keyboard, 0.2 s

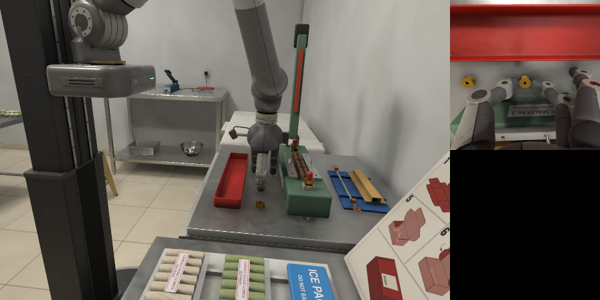R 119 343 755, 0 100 1, 19 -1 98, 24, tips 0 -24 175, 30 94 176, 0 22 178, -30 94 176. Base. Camera 366, 1 32 95, 100 -3 0

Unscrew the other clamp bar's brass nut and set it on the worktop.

> r2 z3 index 0 2 -1 ring 0 2 -1
